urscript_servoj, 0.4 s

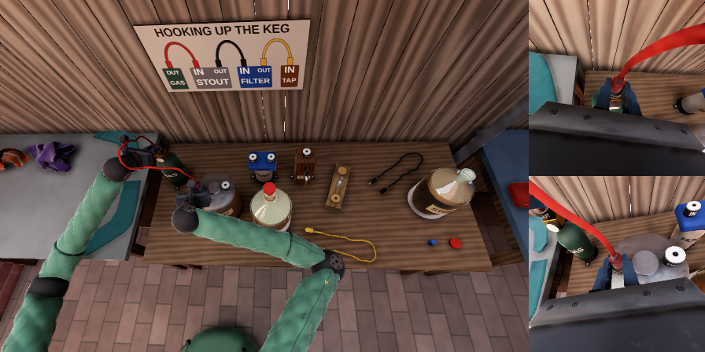R joints 51 48 -48 126 -155 91 62, 774 -239 270, 79 -10 -61, -12 -99 0, 18. L joints 61 15 -50 88 -148 68 28, 990 -83 288, 72 -37 -58, -45 -89 1, 18. Torso joints 593. Base. Camera 331 -442 1125, 44 -6 -89, -23 -97 -5
servoj([0.8835, 0.8431, -0.8440, 2.2075, -2.7025, 1.5805, 1.0863]) # right
rq_move(212) # right
servoj([1.0682, 0.2532, -0.8751, 1.5305, -2.5747, 1.1787, 0.4822]) # left
rq_move(212) # left
set_torso([0.593])
set_base([0.000, 0.000, 0.0000])

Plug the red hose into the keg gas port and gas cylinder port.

servoj([0.8888, 0.8391, -0.8393, 2.2037, -2.6822, 1.5914, 1.0820]) # right
rq_move(255) # right
servoj([1.0754, 0.2521, -0.8742, 1.5251, -2.5577, 1.1938, 0.4797]) # left
rq_move(255) # left
set_torso([0.590])
set_base([0.000, 0.000, 0.0001])
